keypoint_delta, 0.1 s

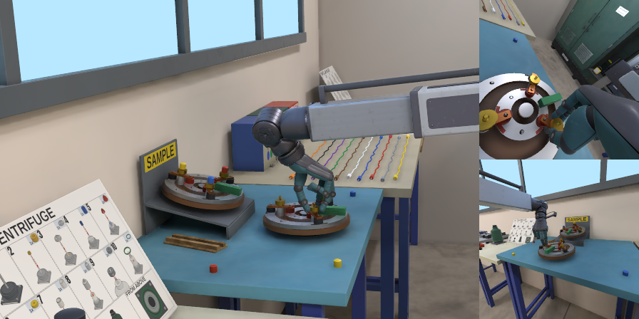R 157 444 1528, -2 100 1, 97 1 25, 15, tips 14 30 122, 23 58 122, 6 62 123, -8 29 64, -17 31 56. Base. Camera 1369, -1 21 98, 100 4 0

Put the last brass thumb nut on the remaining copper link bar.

R499501499516500506487500496t503516495i498493498m499490496r500500499l501500501 B500500500
